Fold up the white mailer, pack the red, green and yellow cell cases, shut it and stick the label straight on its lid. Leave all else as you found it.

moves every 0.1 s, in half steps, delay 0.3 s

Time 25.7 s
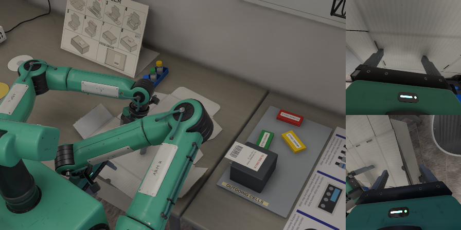C545 R431776461530590530436543436090e501695444 L449784505474594477567500426109e372725533

R568524543500484500500 L508466507500498500500
R561528536500488502500 L524470526500484500500
R528526519 L531488540502472498500
R508522511 L524500536502480498500
R503516505 L514504519
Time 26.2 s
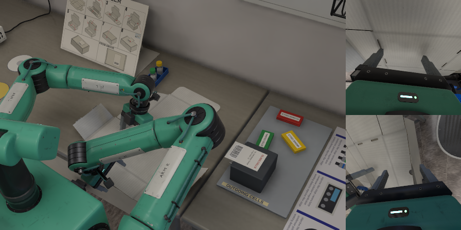C545 R440779467528591532441542431090e508696440 L450780507474594476568500427110e373723533

R502508502 L508502507
R502500500500500500500
hold
hold
R502498500505500497500 L500514498
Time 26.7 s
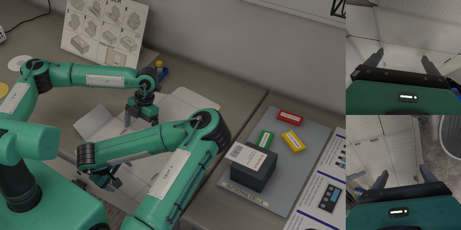C545 R442784469527591532442542431090e512699439 L455780514478594474577500436110e374723532

R505496503509500492500 L502528498
R505494505509500492500 L502530498
R506492507509500494500 L500520500
R507488505509500494500 L500516500
R507482505507500494500
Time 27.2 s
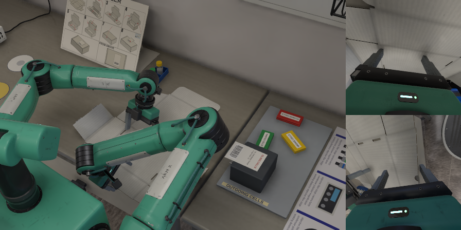C545 R443783470530588536443547432090e511698439 L455784514478594474576500436109e375725532

R508470507507500492500
R508462511507500494500
R511460514 L497516496
R516460519500502500500
R524460528496502503500
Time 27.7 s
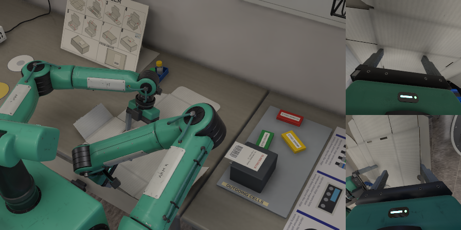C545 R444778471535584541446554435092e509694440 L455784514478594474577500436109e375725532

R527464531493500508500e532482469
R519478523
R510490510
hold
hold
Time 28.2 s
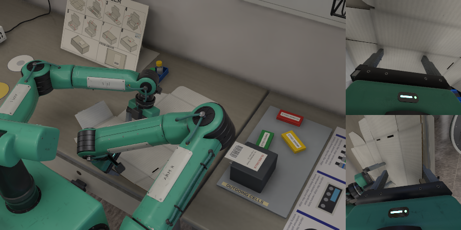C545 R448769476532587538444550433092e514689434 L456784514479594475577500436109e375725532

R505508505489500508500 L495520495
R503516504477500519494 L497520496
R503522504472500524500
R505524503472500522488
R502526502475500519500
R502524500481500516488
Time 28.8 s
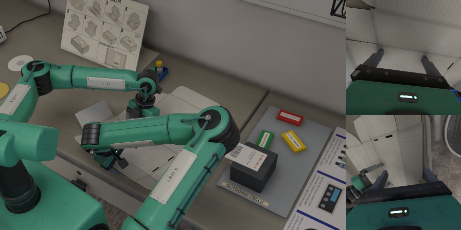C545 R448770476525592531442540429088e518691432 L456783514479594474577500436109e375725532

R502522500488500513500
R505516503491502508488
R512504510
R516494519
R513494516
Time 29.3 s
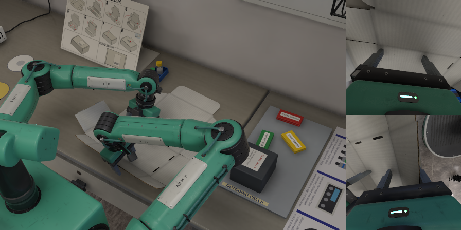C545 R448776475509599512437515424068e524701430 L456784515479594474578500437109e375725532

hold
hold
hold
R510494498500498500497 L492516491
R520490496500498500495 L487514486
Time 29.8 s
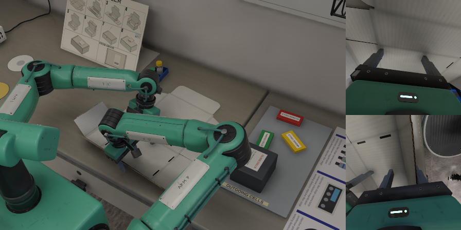C545 R450776478508599510437513424057e525702429 L456784515479594474578500437109e375725532

R525490493 L484514481
R527488490498500502495 L481514477
R531484491 L479514478
R534480497502500500493 L481516479
R530480508511500492500 L485516485
R527484521521500483496 L487518488
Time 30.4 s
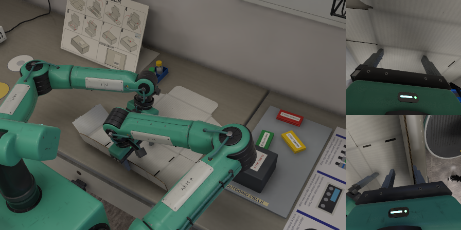C545 R454775477508599510437512423049e528701426 L454784512480594474578500437109e373725532

R521492522523500481500
R521498520521502483496
R516502517519502484500e491480504
R512502516519500484500
R514506518521500483500
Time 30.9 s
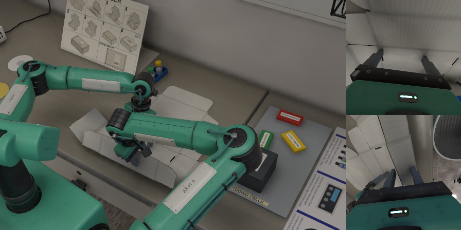C545 R460771478516597520440525424043e530697422 L453784511481595474578499437109e371725533

R516512519523500483500
R516518517516500487500
R513520514
R512516508502502498500
R509512506
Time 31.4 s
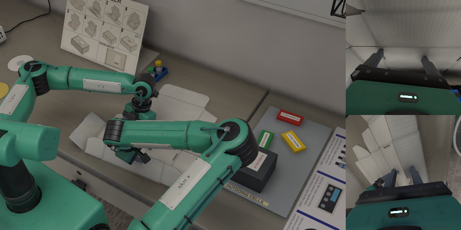C545 R464772483529589537444547431041e527694425 L453784510479594475577500436109e372725533

hold
hold
hold
R504502499500500498505
R489480478492496502500
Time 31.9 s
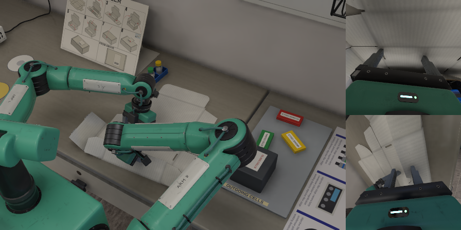C545 R465774484530587539445549432041e526695425 L453784510479594475577500436109e372726532

R472452457485492505506
R469436451480484504500
R477434458478476503491
R487450458478472503500
R492466453480470504481
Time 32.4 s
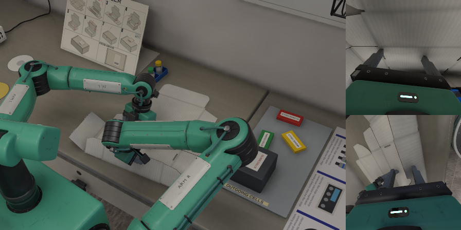C545 R462770480527590535446544428048e527692424 L453784510478594475577500436109e372726533

R495482448482470504500
R497490446482470502487e519496474
R501498445484470499500
R506504443486468501486
R512512440486468501500
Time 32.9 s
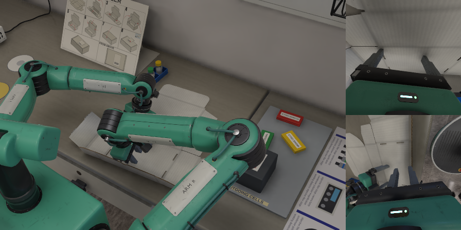C545 R458758468517596523466528410027e531686416 L453784510478594475577500436109e372725533

R515514444488470501500
R511508465492480500500
R503502487
hold
hold
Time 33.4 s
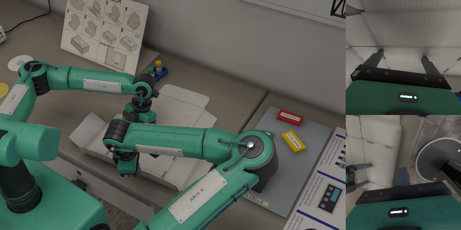C545 R461760453511598515494515401000e537688408 L453784510478594475577500436109e372726533

R530510489500480500500
R559524481500460500500
R563548479500458498500e547546433
R548570484499466496500e532548457
R540586494499474496500e525554472 Le502502502
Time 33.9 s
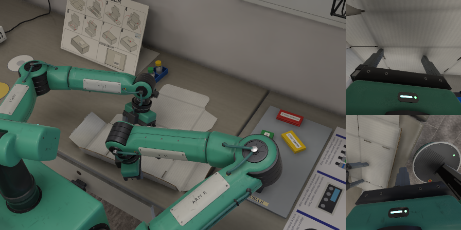C545 R463761451510598514503514401000e540690405 L453784510479594475576500436109e372725532

R540586506501478496500
R550554524499486504500
R555518539497490513500
R547500547497482515500
R529498549497470513500
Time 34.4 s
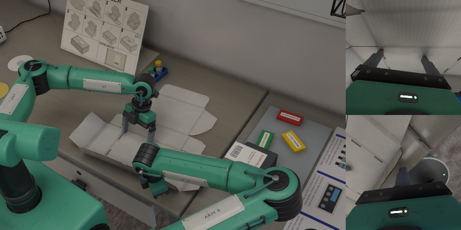C545 R477780448508598516533513407000e550704392 L453784510478594475576500436109e372725533

R511498553499466513500
R499498553501466512500
R486498552502466512500e494510528
R477498548502464512500
R464500542502464510500
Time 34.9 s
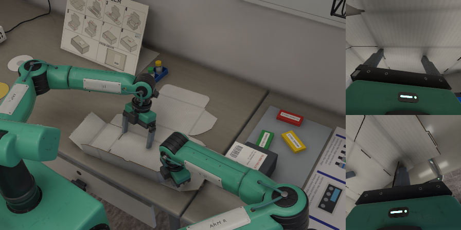C545 R487782460493599513551515415000e552710386 L453784510478594475576500436109e372725533

R456500534499464506500
R448498523499464504500
R443498512499464504500
R438500495497470505500
R439500482495480503500e483500534
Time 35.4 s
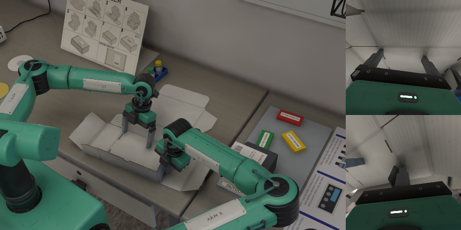C545 R481782472480598509574521436000e549713397 L453784510478594475576500436109e372724533

R460498484496490503500
R493498495
R540494508507502496500
R578488510515504493500
R590474489516504488500
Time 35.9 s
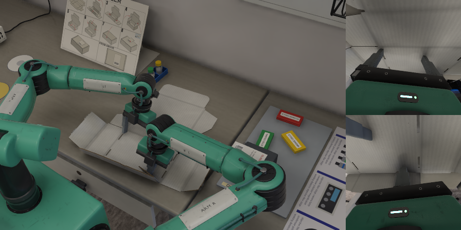C545 R466782472475597501586522454000e544714406 L453784510478594475576500436109e372725533

R580460465511504485500 L495506495500498500486
R558438465503502485500e515456446 L493474497504496497500
R535422482495500487510e500446480 L489436496509492494463
R514422519486500493509e483450526 L480410490514490489500
R499436555480500500540 L469412478514490489460
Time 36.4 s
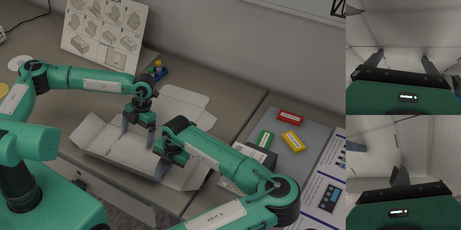C545 R484777470483598511586520454000e551710392 L453784510479594475577500436100e372725533

R478466578476498503539 L459424470514490491462
R458492582476498503540 L451436459514492491471
R446510583478498503540 L442456447514492491500
R447522579478498503540 L436476438512490491495e450476496
R462550561478498503526 L435492434512490491500e452482496
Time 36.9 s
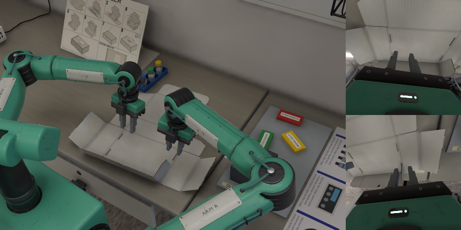C545 R487760478487599498587511453037e545700401 L446765506488598485582501443025e362714533

R478574543480498502515 L435500434512492491492
R492584528482498502500 L435504432512492491500
R498578519486500501500e465550540 L440504437512492491500
R500564508e480538523 L463502459507494494500
R500550500e490524512 L487498484502498500500
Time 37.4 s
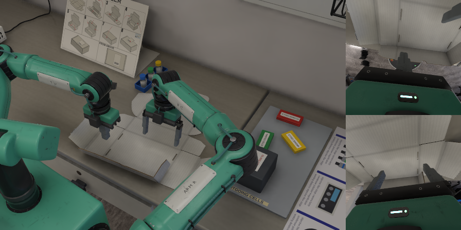C545 R476770496484596476588503453110e528708427 L430759490498600497586501450000e348708533

R502528498e495516507
R500516498500500500500
L502502500
hold
hold
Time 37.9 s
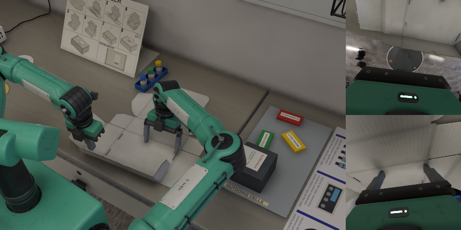C545 R476784499484594470588500453110e523715433 L421759482502600503588500453000e344707532

hold
L502498502
hold
hold
hold
L478522492
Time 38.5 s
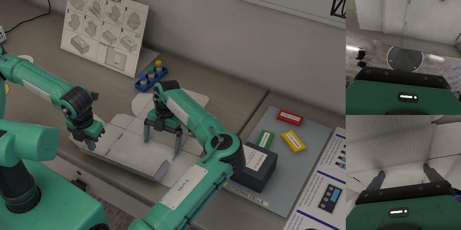C545 R476784499484594469588500453110e523716433 L421759482501600503588500453000e344707532

L459548488
L457566499
L470572511
L477574519502500500500
L483570526504500497500e458534493
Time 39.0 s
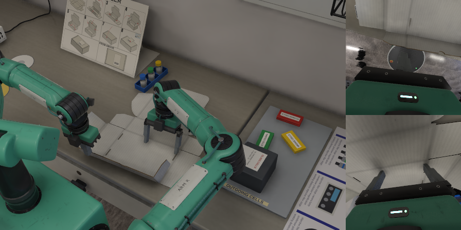C545 R476784499484594469588500453110e523716433 L416766481501600503588500453000e340711532

L491542545506500491500
L501514561509500484500
L514500567501500484500
L530498563491500488500
L548498551483500489500
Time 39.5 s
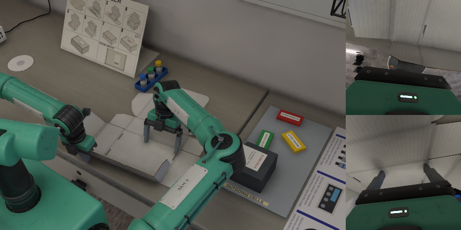C545 R476784499484594469588500453110e523716433 L411782489506600507588498453000e328720529

L560498534481502490500
L568498512482502492500
L572498493483502495500e560500522
L568498473484502499500
L556498455486502503500
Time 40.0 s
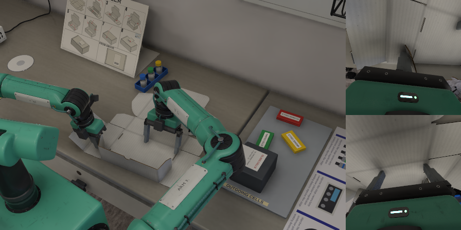C545 R476784499484594469588500453110e523716433 L422782503517598495587482454000e321722527

L539498441489504504500
L523500436489504506500
L509500457
L500498492498500500510
L485494538505498495509
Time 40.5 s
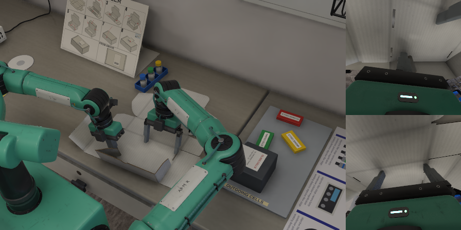C545 R476784499484594469588500453110e523716433 L436782493515597482586478454000e339723532

L468490570513496493509
L443476569519496494500
R502510498504498499491 L429462550520496498508e411472476
R510480498512500498500 L438446538517498503500
R520448496519500494487 L465440538514498507507
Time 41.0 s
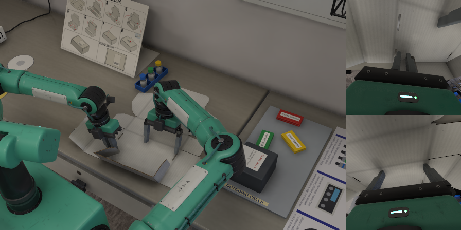C545 R476784499484594469588500453110e523716433 L432781499518597486586478454014e335723531

R546438494523500493500 L499450555508500511500
R568452492525500495491 L526468576502500510521
R584474491523502495500 L543492589498500509500
R588484492523502493491e546486439 L551510587498500509523
R588488492523500493500e543490440 L554520583500500508500
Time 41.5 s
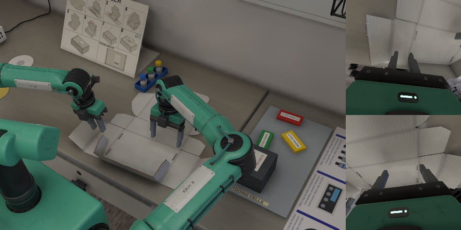C545 R483775499488598483588503453082e529710427 L423768513514599498587487453039e323716527

R580488489521500494500e537494443 L551522575501500506500
R551494491e523500463 L532516546
R518496496504500499500
L500500500502500500500
hold
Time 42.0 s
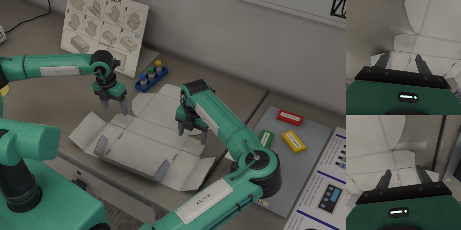C545 R505771497493600503588508453072e541706410 L435771535507600496588492454072e337717532

R500506498 L502506498
R504536497 L500534500
R505564497 L498562502e504520501
R504562499 L498562502
R500542500 L500542500
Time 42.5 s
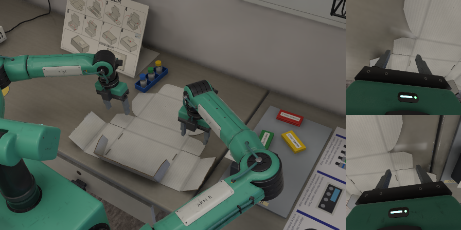C545 R506772497493600504588508453072e542706409 L436773536507600496588492453072e339717532

R499528496 L500528498
R499522496 L502522498
R500516498 L502516498
hold
hold
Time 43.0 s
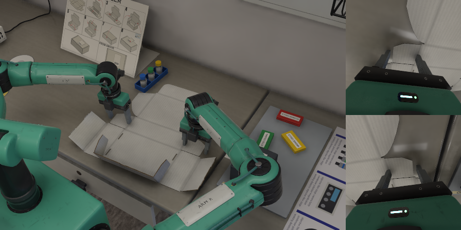C545 R506785497493600504588508453071e542713409 L436785537507600497588492453072e339721532

R490510502 L509510492
R483504508 L518504488
R481502508 L520502488
R483500506503500505500 L514500489496502493500
R490488502507500513500 L509488492493502487500
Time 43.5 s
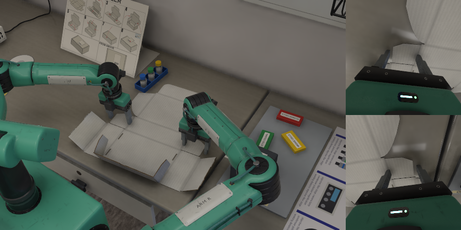C545 R506785497495600503588505453074e542713411 L436785537505600498588495453075e341722532

R492474500513500522500e519506472 L507476492489500478500
R490462500516500529500 L508460490484500471500
R486454501519498533500 L510452488483500467500
R480456504520498535500 L514454489482500465500
R475458509518500535500 L520458488483500467500
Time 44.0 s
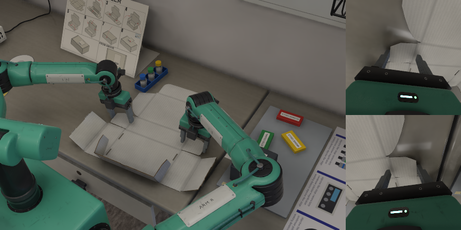C545 R505782498486599508587516453074e543713409 L438782536514599492587484454075e339722532

R466462515515500532507 L531462481483502469500
R455468520514498528490 L542468475484502473481
R446480526510498520500 L551482469
R441498529507498513470 L556498466494500489470
R442522526 L555522468
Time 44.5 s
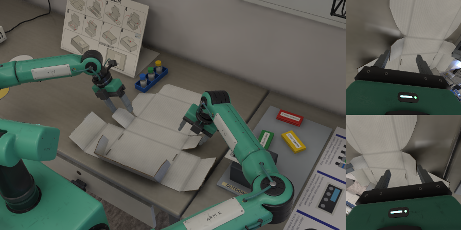C545 R501769500462590521579543457074e548717400 L441770534539590480579456458075e329723529

R448536523502498508480 L545536472495500497487
R457550519e485526528 L538550478
R465536518503500504496e486514521 L534536478499500496496e532508506
R471532508 L522532479e523508503
R477536505 L519534482
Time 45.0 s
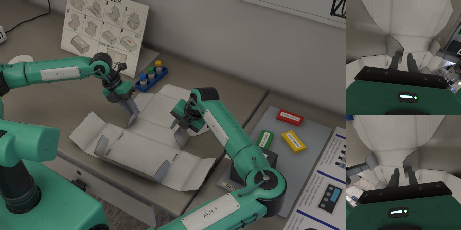C545 R489771507456587523577549459024e545719406 L453771528543587476577451459024e336725531

R483538506 L516538488
R493532504 L509530494
R505500497495496503500 L496500501495504503500
R516470488487492505509 L485470507489508508509
R524456487480490502500 L476456513487512515500
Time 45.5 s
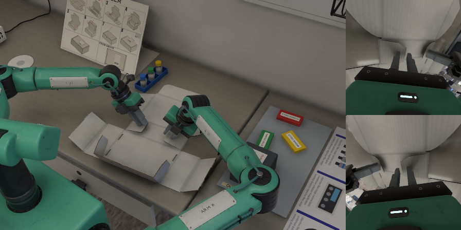C545 R483780510456586524576550459020e542724411 L459781524544587476576450460020e342728532

R527454482476488501508 L472454514486512521508
R525466482477490499500 L472466512488510521500
R523480485480492494505 L476480511494508520505
R521488485482494494500 L477488509496506519500
R522490487480494494500 L479490508496506519500
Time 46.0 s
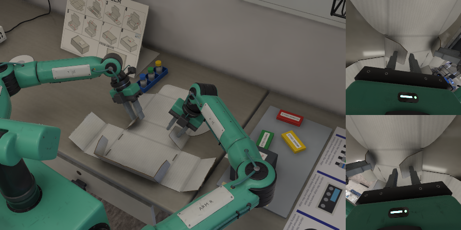C545 R488773507452588506578546458033e540721413 L454773527531588464579455458033e344726533

R516500488476494495500 L483500506492506522500
R508510490470494494500 L490508502487504527500
R506516491468496494500 L492514500486504530500
R504514491468496494496 L491514498488506529497
R504512489468496494500 L489514498488506529500
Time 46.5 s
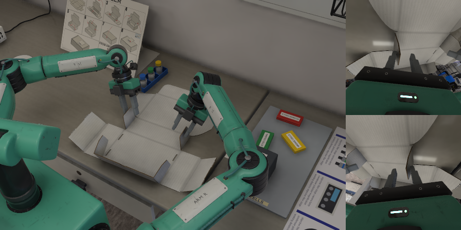C545 R493771504457589486583533455038e536717419 L448771530512589456584467456038e350723533

R506512489468494494496 L491512498486504530500
R506514491468494494500 L492512500486504532500e560500495
R504514491471496496500e443516551 L491512498488506529497
R504510491472496496500e444512543 L491510498489506525500
R502510489477494497500e440494543 L493510495490504522500e545504492
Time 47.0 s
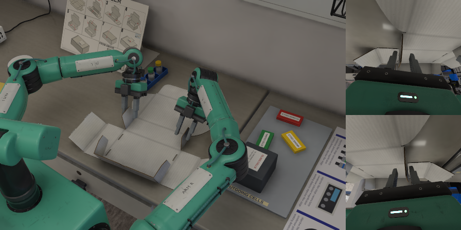C545 R495775502462582457586514451033e525719431 L446775530486582444588485456035e363724533

R500510492479496496500e436480544 L493510497492502520500e542502495
R505498497e453478530 L498500500496502511500e527496494
hold
L499498496
R499500496500500500467 L499498496500500500468
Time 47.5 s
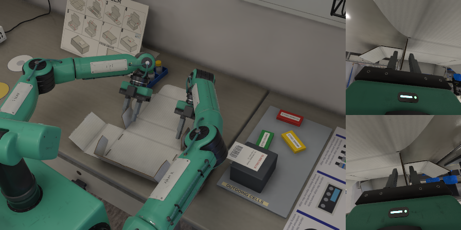C545 R496778501467571438588500453033e511718442 L444778530467571438588500453032e375723532

L500498498
hold
hold
hold
hold
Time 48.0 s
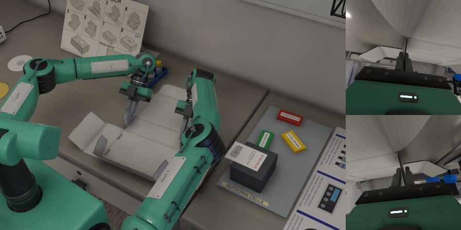C545 R496778501467571438588500452004e509717444 L444778530467571438588500453003e376723532

R501496487514502491500 L499496496515502493500
R500492480527504484500 L500494492530506486500
R499492474533506481500 L500492490535506482500e472444504
R497492476533506481500 L500494492535506480500e470442502
R497492478532506479500 L499494494537506480500
